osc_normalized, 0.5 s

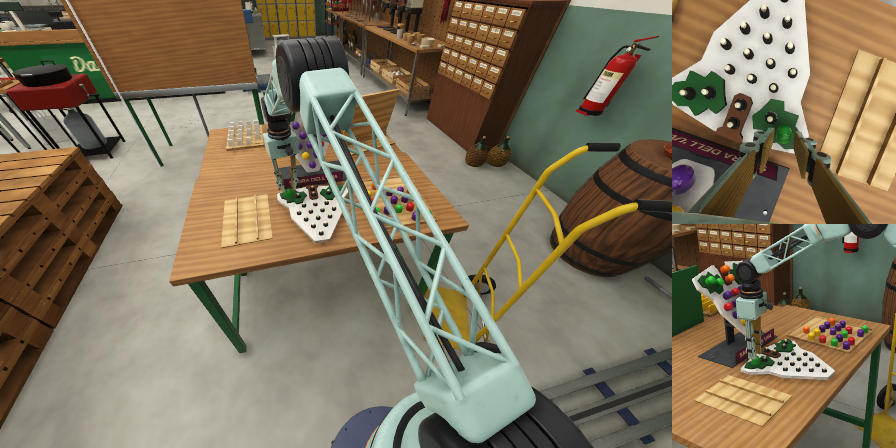R 1036 182 906, 0 0 -100, -21 98 0, 39. Camera 60 191 1591, 69 -17 -70, -23 -97 0

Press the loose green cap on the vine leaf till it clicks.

[0.002, 0.000, 0.006, 0.001, -0.005, 0.000, 1.00]
